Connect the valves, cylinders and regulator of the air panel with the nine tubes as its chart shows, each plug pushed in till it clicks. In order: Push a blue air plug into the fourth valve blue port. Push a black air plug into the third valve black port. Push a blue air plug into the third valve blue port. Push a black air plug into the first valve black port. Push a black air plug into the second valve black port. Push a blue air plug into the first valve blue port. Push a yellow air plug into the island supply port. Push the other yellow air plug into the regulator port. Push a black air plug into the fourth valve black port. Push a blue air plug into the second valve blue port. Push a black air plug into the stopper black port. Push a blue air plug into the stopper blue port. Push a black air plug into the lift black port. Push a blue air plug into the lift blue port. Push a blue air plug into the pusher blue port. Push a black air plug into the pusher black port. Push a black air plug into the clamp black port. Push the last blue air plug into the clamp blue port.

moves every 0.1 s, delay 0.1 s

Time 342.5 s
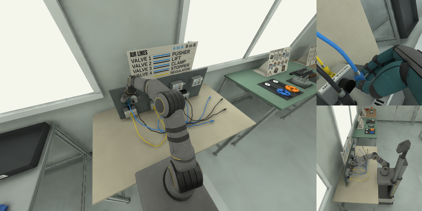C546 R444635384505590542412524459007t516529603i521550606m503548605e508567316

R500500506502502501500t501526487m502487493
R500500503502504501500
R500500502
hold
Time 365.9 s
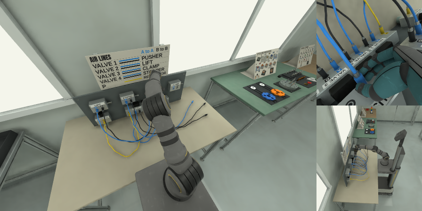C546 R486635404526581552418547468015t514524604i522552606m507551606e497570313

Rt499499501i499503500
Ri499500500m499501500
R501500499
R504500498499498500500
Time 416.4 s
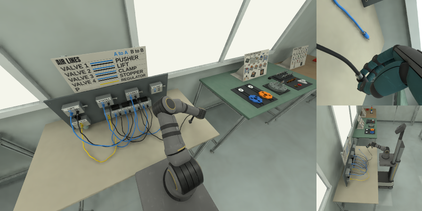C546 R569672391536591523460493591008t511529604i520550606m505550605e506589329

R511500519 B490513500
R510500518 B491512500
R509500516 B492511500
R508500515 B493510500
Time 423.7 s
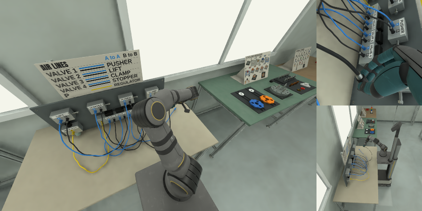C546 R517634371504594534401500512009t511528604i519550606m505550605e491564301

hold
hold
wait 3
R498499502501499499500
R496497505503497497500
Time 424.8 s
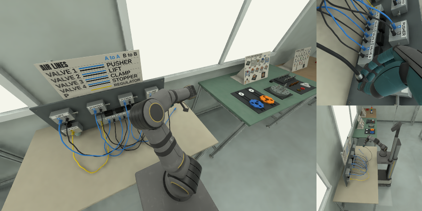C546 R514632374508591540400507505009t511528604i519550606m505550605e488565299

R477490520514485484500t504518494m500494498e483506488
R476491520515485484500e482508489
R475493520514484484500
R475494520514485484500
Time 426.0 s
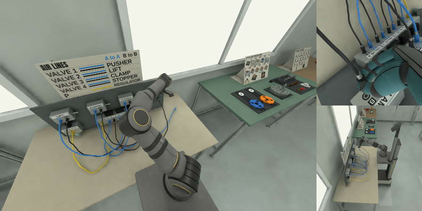C546 R496631393524579557417547471008t512528604i520550606m505550605e479577304

hold
Rt503520492i497488495m499493497
Rt503517494i497489496m499494498
Rt503516495
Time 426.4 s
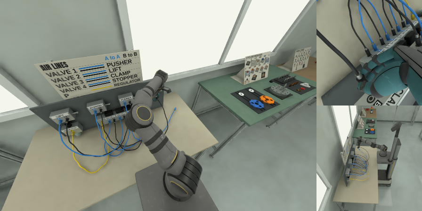C546 R496633395528583549419547466008t511529604i520550606m505550605e480580309

hold
Ri498489496
hold
hold
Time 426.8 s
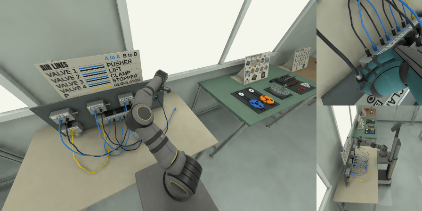C546 R496633395528583549419547466008t511528605i520550606m505550605e480580309

hold
hold
hold
hold
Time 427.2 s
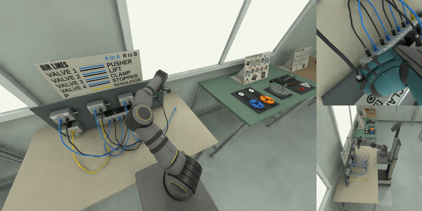C546 R496633395528583549419547466008t512528605i520550606m505550605e481580309

R500500500499500500500
hold
hold
R500501502501501500500
R500502504502503501500
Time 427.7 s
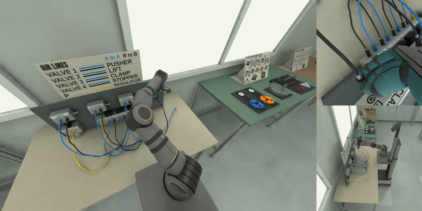C546 R496633395528583548419547466008t512528605i520550606m505550605e481580309

R499504508503504501500
R498505511503505502500
R497505511502504501500
R497503511502503501500
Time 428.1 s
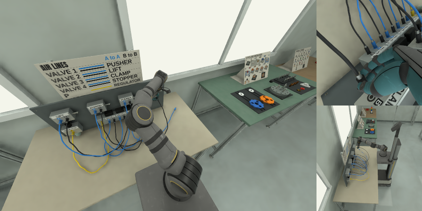C546 R495635397529582549416547471008t512528605i520550606m505550605e481581310

R497501510
R497500509
R498500507
R498500506
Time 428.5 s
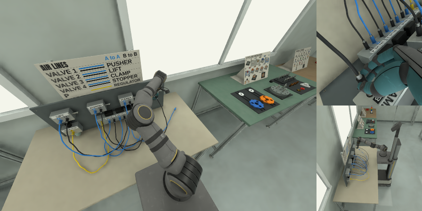C546 R494635400529582550416547473008t512528605i520550606m505550605e481582311

hold
hold
hold
Rt502519492i498488495
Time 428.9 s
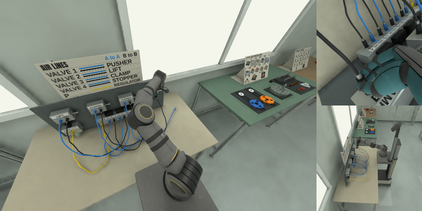C546 R494635401529582550416547473008t512528605i520550606m505549605e482582312

Rt503521491i498487495m500493497
Rt503523490i498486494m500492496
Ri497486494
R499500504t502516494i497489496m500495498
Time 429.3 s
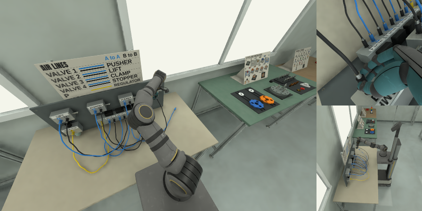C546 R494635401529581550416547473008t512529604i521549606m506549605e482582312

R499500506
R499500507t502519493i498488496m499494498
R499500506t502521492i498487495m499493497
Rt502523490i497486494m499492496
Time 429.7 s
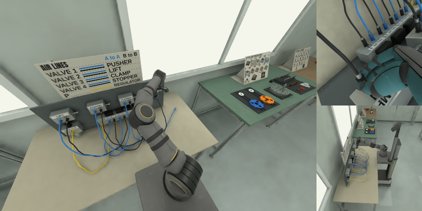C546 R493635402529582550416547473008t512529604i521550606m506550605e482583313

hold
hold
Rt502522491
Rt502517494i498489496m499494497
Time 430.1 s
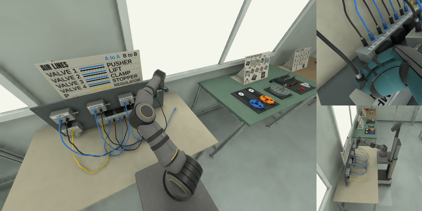C546 R493635403529582550416547473008t512529604i520550606m506550605e482583313

Rt500506498i499496499m500498499
Rt500499500i500501500m500501500
Rt500499500
Rt500498500i500502500m500502500
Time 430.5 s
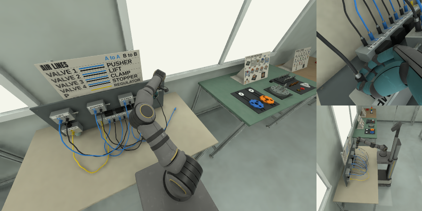C546 R493635403529582550416547473011t513527605i521551606m505551605e482583313

Rt500498500i500502500m500503500
Rt500495499i500506499m500506500
Rt500496500i499504499m500504500
hold
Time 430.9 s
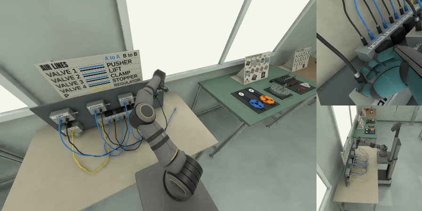C546 R493635403529582550416547473019t512524604i521556605m505556605e482583313

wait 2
R501500499499498500500
R502501498498497499500
R503502498497495499500
R504502498497495499500
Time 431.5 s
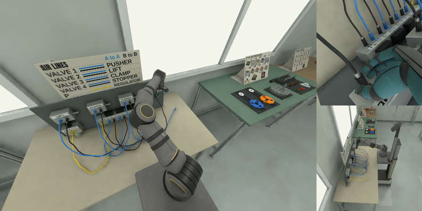C546 R493635402529582550417547471021t512522605i520556605m506556605e483583314

R503502499498496499500
hold
hold
hold
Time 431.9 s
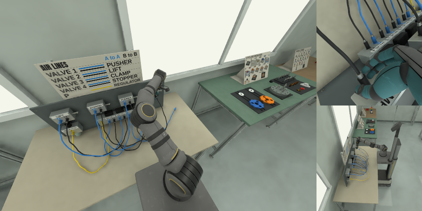C546 R494636402527583549418547466021t512522605i520556605m506556605e484583314

R501499500t500504500i500498500m500498500
Rt500506500i500496500m500496500
Ri500496500
Rt500505500i500496500m500496500
Rt500503500i500496500m500496500
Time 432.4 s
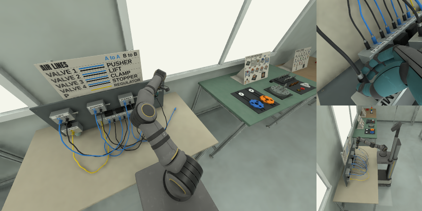C546 R494636402527583549418547466013t512527605i520553605m506552605e484583314

Rt500501500i500499500m500501500
Rt501509497i499497499m500497499
Rt502518493i499493497m499493497
Rt503523490i498489496m499490495
R499499501m499490495
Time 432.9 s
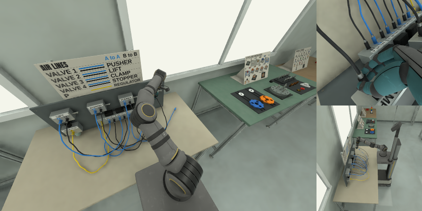C546 R494636402527583549418547466009t513530604i520552605m505552605e484583314

R499498501i498489496m500489495
Rt502521491i498488496
R499498501
hold
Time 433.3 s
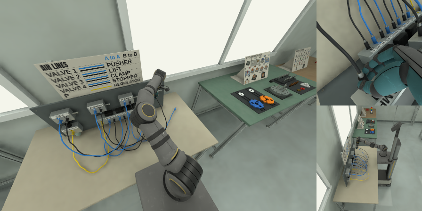C546 R494635402527583549418547466009t513530604i520552605m506551605e484583315

hold
hold
R499499504500499500500t502526488i498486495m498487494
R499499506500498500500t503527487i498485494
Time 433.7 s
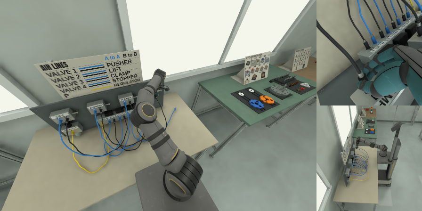C546 R494635402528583549418547466009t513530604i520552605m506551605e484583315

R498499509500497500500t503528486i498484494m498486493
R498500511500497500500
R497500513500497500500e507508510
R497500513501497501500e506509510
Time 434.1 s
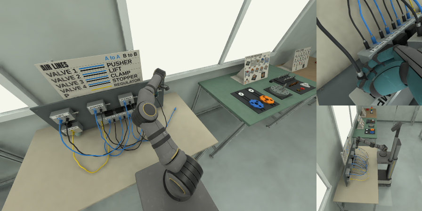C546 R493635404527583549420547464008t515531604i522552606m505551604e485584317

Rt500527487e504507508
hold
R499501504501501500500t500527486i496484494
R500501500501503500500
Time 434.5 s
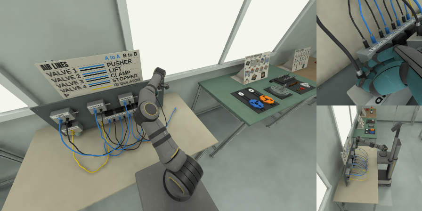C546 R493635406525583550420547462008t517532604i522553606m505551605e486586319

R500501499
hold
R500501500500502500500
hold
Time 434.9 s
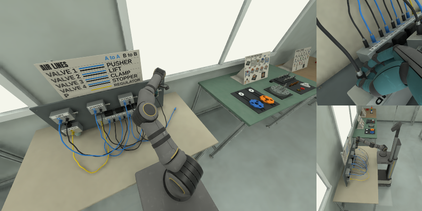C546 R493635404526583550419547464008t516531604i522552606m504551604e485585317

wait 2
Rt501522490i496488495m500490495
Rt500508498i499496499m500496499
Rt500499500i500501500m500501500
Rt500499500i501501500m500502500
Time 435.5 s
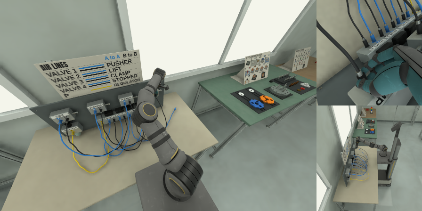C546 R493635404527583549419547465010t516529605i522553606m504551605e485585317

Rt500499499i500502500m500502500
Rt500499499i500502500m500503500
Rt499494500i500505500m500506501
Rt498493500i499504499
Rt497494500i499502499m501503500
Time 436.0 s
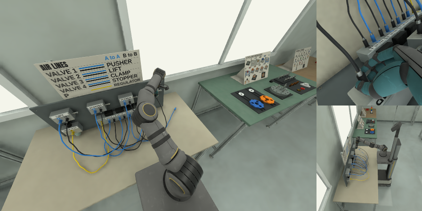C546 R493635404527583549419547465019t516525604i522557606m505556605e485585316

Rt498497500i499500500m501500500
R500499500i499499500
R500497498
R499493495
